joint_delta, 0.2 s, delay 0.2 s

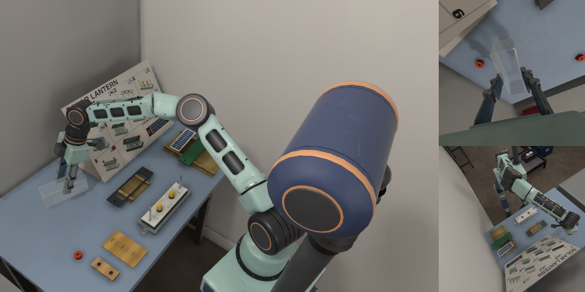R joints 11 69 52 63 -35 56 -53, 669 239 82, 5 34 -94, -99 13 0, 47. Torso joints 359. Base. Camera -92 490 1025, 41 -59 -70, -72 -68 15

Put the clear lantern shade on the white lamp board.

R588406542620532525461496
